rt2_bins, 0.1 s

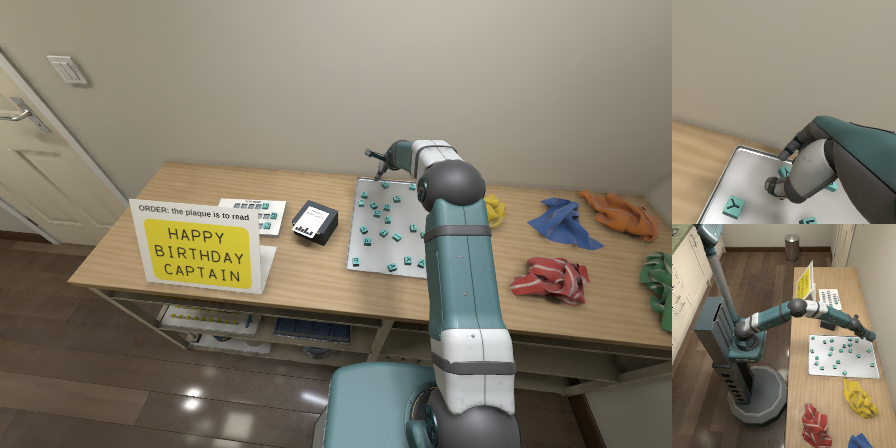R 807 115 94, 9 31 -95, 96 -29 -1, 17, tips 15 25 124, 15 69 125, 7 43 74. Base. Camera 16 182 747, 63 7 -77, 12 -99 0

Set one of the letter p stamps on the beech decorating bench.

0 135 104 123 118 132 131 211 128 128 128 128 128 128 128 128 128 128 128 128
